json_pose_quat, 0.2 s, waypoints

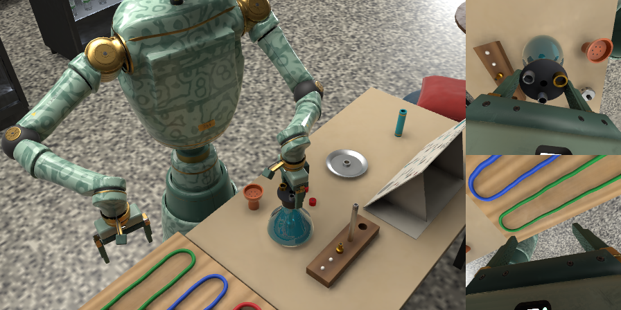R 415 -390 213, 0 0 -100, 0 -100 0, 110. L 472 100 177, -1 1 -100, -98 21 1, 83. Base. Camera 1249 -502 1213, -66 35 -67, 52 85 -6
{"right": {"position": [0.415, -0.390, 0.213], "rotation": [0.000, 1.000, 0.000, 0.000], "gripper": 0.110}, "left": {"position": [0.472, 0.100, 0.177], "rotation": [0.001, -0.630, 0.777, 0.008], "gripper": 0.083}, "base": [0.000, 0.000, 0.000]}

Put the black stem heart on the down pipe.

{"left": {"position": [0.473, 0.098, 0.174], "rotation": [0.001, -0.450, 0.893, 0.005], "gripper": 0.073}}
